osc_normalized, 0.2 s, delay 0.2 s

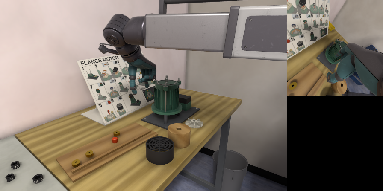R 701 -4 999, -1 -2 -100, 5 -100 1, 37, tips 15 11 122, 15 89 122, 6 36 87, -9 31 78, -18 32 70. Base. Camera 296 501 1194, 58 -74 -33, -80 -60 -4

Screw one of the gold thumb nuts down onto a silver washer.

[0.109, 0.188, -0.161, 0.009, -0.001, 0.008, 0.49, 0.000, 0.016, 0.000, 0.000, -0.018, -0.001, 0.000, 0.000, 0.000, 0.000, 0.000, 0.000, 0.000, 0.000, 0.000, 0.000, 0.000, 0.000]
